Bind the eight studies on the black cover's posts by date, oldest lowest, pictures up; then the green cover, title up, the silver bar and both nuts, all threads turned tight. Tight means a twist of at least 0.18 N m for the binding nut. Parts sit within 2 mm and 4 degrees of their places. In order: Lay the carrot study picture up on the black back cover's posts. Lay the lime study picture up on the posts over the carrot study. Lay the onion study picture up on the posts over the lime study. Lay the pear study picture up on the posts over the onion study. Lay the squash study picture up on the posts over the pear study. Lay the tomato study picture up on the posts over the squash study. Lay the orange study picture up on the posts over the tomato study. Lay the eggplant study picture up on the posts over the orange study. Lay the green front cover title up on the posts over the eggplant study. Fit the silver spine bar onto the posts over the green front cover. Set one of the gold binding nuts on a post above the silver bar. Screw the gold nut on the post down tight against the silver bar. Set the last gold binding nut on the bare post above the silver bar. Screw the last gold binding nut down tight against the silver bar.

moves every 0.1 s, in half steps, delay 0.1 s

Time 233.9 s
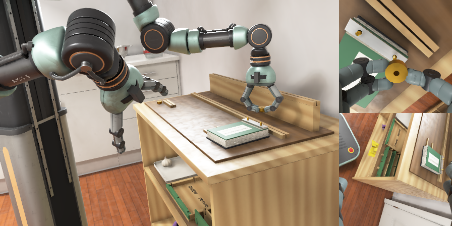C516 R481546402515570570558436551126t500425646i512574647m488574647e396514386 L566575485500600500584500445014t500519629i512485631m488490629e490510508

L494508498
L493510497
L493508497
L494508500
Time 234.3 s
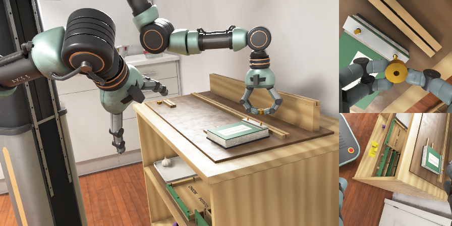C516 R481546402515570570558436551126t500425646i512574647m488574647e396514386 L564578484500600500584500445014t500519629i512485631m488490629e489510508

L497510501
L497510501
L500508500501500498500
L498508499
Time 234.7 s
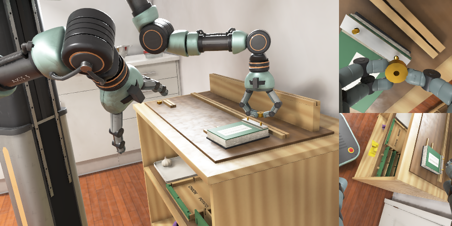C516 R481546402515570570558436551126t500425646i512574647m488574647e396514386 L564580484500600500584500445014t500519629i512485631m488490629e489511507

L498510499
L498510499
L497508501
L497508501
